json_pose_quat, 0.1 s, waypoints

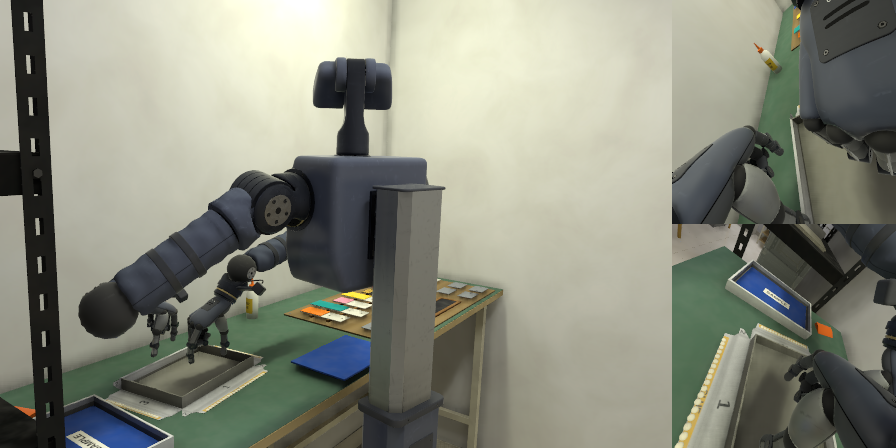R 324 198 70, 0 2 -100, 0 100 2, 49, tips 15 2 124, 15 90 124, 6 43 74, -10 40 66, -21 39 60. L 451 247 72, 8 0 -100, -58 82 -4, 54, tips 15 1 125, 15 -93 126, 6 -44 74, -10 -40 66, -21 -39 60. Base. Camera -765 835 583, 71 -69 -15, -69 -72 3
{"right": {"position": [0.324, 0.198, 0.070], "rotation": [0.002, -0.001, 1.000, 0.008], "gripper": 0.049, "thumb": [0.015, 0.002, 0.124], "index": [0.015, 0.090, 0.124], "middle": [0.006, 0.043, 0.074], "ring": [-0.010, 0.040, 0.066], "little": [-0.021, 0.039, 0.060]}, "left": {"position": [0.451, 0.247, 0.072], "rotation": [0.037, -0.303, 0.952, -0.010], "gripper": 0.054, "thumb": [0.015, 0.001, 0.125], "index": [0.015, -0.093, 0.126], "middle": [0.006, -0.044, 0.074], "ring": [-0.010, -0.040, 0.066], "little": [-0.021, -0.039, 0.060]}, "base": [0.000, 0.000, 0.000]}

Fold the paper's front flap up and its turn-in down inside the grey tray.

{"right": {"position": [0.307, 0.187, 0.080], "rotation": [0.002, -0.002, 1.000, 0.004], "gripper": 0.042, "thumb": [0.015, 0.008, 0.117], "index": [0.015, 0.086, 0.119], "little": [-0.021, 0.040, 0.059]}, "left": {"position": [0.437, 0.241, 0.077], "rotation": [0.047, -0.310, 0.950, -0.012], "gripper": 0.043, "thumb": [0.015, -0.004, 0.125], "index": [0.015, -0.088, 0.126], "middle": [0.006, -0.044, 0.073], "little": [-0.021, -0.040, 0.058]}}
